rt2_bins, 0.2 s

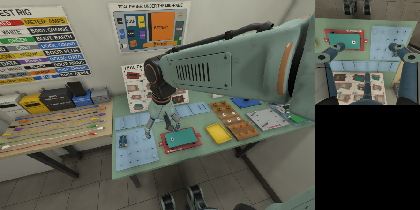R 324 111 994, 0 0 -100, 48 88 0, 112, tips 0 -66 147, 55 32 147, -55 32 147. Base. Head -14 46. Camera 62 190 1396, 68 -17 -72, -25 -97 0

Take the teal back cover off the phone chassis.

0 130 121 124 127 128 79 73 128 131 128 129 128 128 127 128 128 128 128 128 128 128
